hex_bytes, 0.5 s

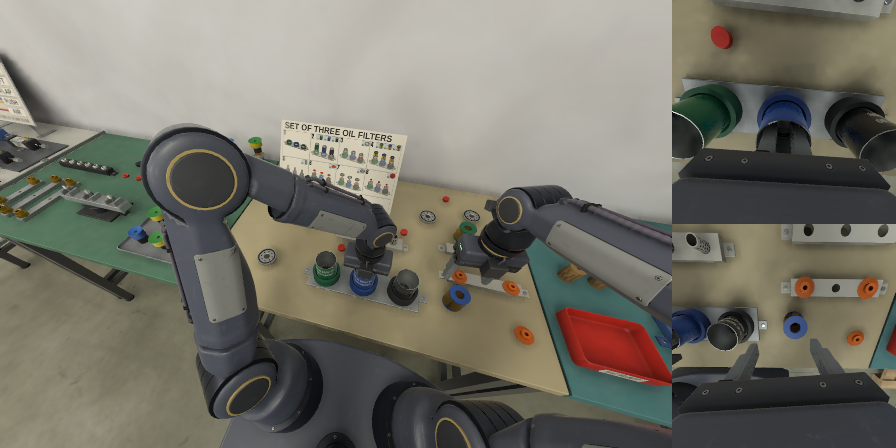R 299 470 237, 0 100 0, 99 0 -16, 74. L 78 571 286, 0 100 0, 97 0 -26, 17. Base. Camera 621, 0 77 64, 100 0 0

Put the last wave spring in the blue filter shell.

8008008008008008005457FF7FF8F5800800800D45800800800
